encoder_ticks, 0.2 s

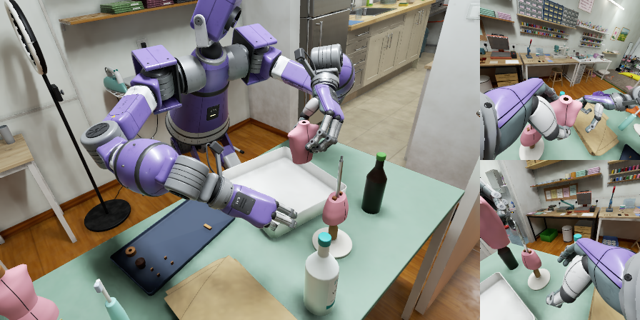R joints 106 49 -73 76 113 -51 9, 624 -147 196, -21 61 -77, 94 33 0, 69, tips 15 5 124, 24 88 125, 6 89 125, -10 40 66. L joints 97 26 -43 101 61 -74 67, 584 -30 318, -5 -68 -73, -100 9 -1, 41, tips 15 -18 124, 20 -74 125, 4 -73 126, -13 -69 121. Torso joints 373. Base. Camera 1019 -438 661, -73 40 -55, 53 84 -9
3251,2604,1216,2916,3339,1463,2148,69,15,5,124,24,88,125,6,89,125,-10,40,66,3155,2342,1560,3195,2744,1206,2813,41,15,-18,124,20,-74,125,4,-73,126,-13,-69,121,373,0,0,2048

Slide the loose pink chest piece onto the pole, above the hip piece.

3251,2603,1216,2915,3339,1463,2148,69,14,5,124,24,88,125,6,89,125,-10,40,66,3202,2343,1575,3128,2717,1188,2830,26,15,-29,122,21,-68,124,4,-69,125,-12,-68,121,373,0,0,2048
